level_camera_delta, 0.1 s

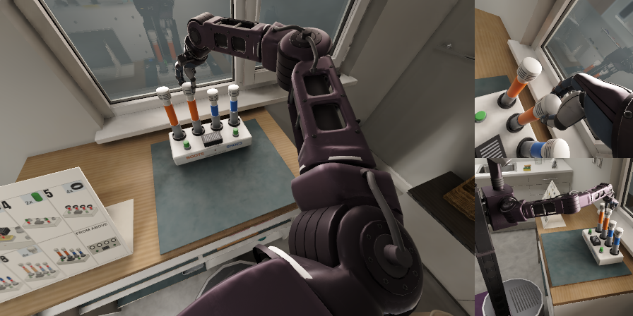R -169 312 554, -2 100 -1, -77 -1 63, 32, tips 13 16 104, 19 62 105, 6 61 105, -9 36 47, -18 35 42. Base. Head -37 51. Camera 589, 0 79 61, 100 0 0

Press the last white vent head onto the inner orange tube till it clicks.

R500506500500500499485t504537485i499479494m499482493r500500500l500500500
